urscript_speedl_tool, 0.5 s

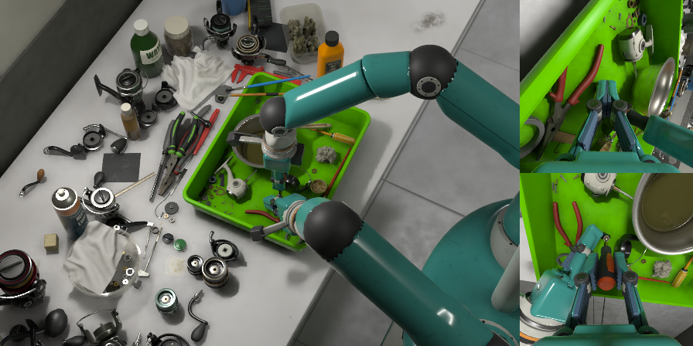R -1 1563 885, 1 100 0, 22 0 97, 20. L -21 1635 865, -44 66 61, -21 -73 65, 0. Camera 1658, -2 87 50, 100 3 0

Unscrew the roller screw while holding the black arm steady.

speedl(in_tool([0.001, 0.001, -0.009, 0.00, 0.00, 1.39]), a=5) # right
rq_move(254) # right
speedl(in_tool([0.000, 0.000, 0.000, 0.00, 0.00, 0.00]), a=5) # left
rq_move(255) # left
